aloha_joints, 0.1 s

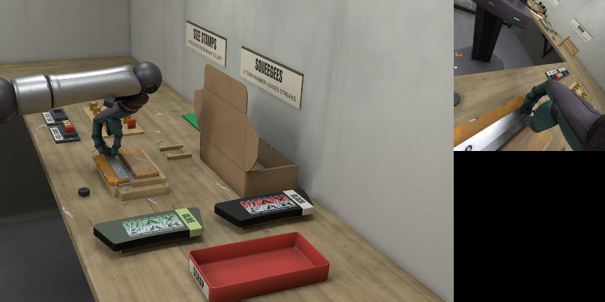R joints 29 83 87 54 -48 107 -111, 585 40 65, 0 0 -100, -78 62 1, 20, tips 15 28 124, 24 64 126, 6 63 125, -10 43 56, -22 42 51. Torso joints 606. Base. Camera 684 -1385 631, 14 92 -37, 99 -13 4
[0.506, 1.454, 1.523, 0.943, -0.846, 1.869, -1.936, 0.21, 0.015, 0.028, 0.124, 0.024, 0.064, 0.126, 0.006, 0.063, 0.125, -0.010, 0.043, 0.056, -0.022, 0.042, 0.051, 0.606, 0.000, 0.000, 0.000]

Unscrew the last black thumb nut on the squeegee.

[0.572, 1.449, 1.529, 1.020, -0.816, 1.755, -1.779, 0.24, 0.015, 0.026, 0.124, 0.024, 0.067, 0.126, 0.006, 0.066, 0.125, -0.010, 0.044, 0.056, -0.022, 0.041, 0.051, 0.606, 0.000, 0.000, 0.000]
